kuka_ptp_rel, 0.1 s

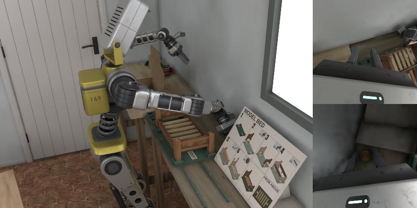R joints 71 5 -106 48 -130 84 122, 580 -180 17, 26 -59 -77, -91 -41 0, 43. L joints 92 76 -78 110 -88 63 6, 500 294 316, 56 -32 -76, -50 -87 0, 33. Torso joints 447. Base. Camera -134 -1393 933, 22 87 -44, 96 -28 -6

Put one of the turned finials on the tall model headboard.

R: PTP_REL {A1 -0.57, A2 -0.36, A3 -0.06, A4 -0.98, A5 -0.16, A6 -0.71, A7 -0.01}
